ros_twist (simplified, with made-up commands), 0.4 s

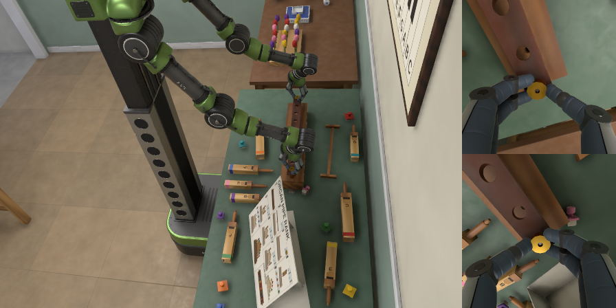R 530 -181 123, 0 -1 -100, 87 -50 0, 13, tips 0 -16 143, 12 14 145, -12 14 146. L 528 275 123, 0 -1 -100, -89 46 -1, 13, tips 0 16 144, 12 -15 146, -12 -15 145. Base. Camera 634 -1222 1481, -21 62 -76, 98 16 -14

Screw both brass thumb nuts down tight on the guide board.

right_twist: {linear: {x: 0.001, y: 0.001, z: -0.001}, angular: {x: 0.00, y: 0.00, z: -1.23}}
right_gripper: {position: 0.000}
right_thumb: {thumb_x: 0.000, thumb_y: 0.000, thumb_z: 0.000}
right_index: {index_x: 0.000, index_y: 0.000, index_z: 0.000}
right_middle: {middle_x: 0.000, middle_y: 0.000, middle_z: 0.000}
left_twist: {linear: {x: 0.000, y: 0.002, z: 0.001}, angular: {x: 0.01, y: 0.00, z: -1.24}}
left_gripper: {position: 0.001}
left_thumb: {thumb_x: 0.000, thumb_y: 0.000, thumb_z: 0.000}
left_index: {index_x: 0.000, index_y: 0.000, index_z: 0.000}
left_middle: {middle_x: 0.000, middle_y: 0.000, middle_z: 0.000}
cmd_vel: {linear: {x: 0.000, y: 0.000}, angular: {z: 0.000}}
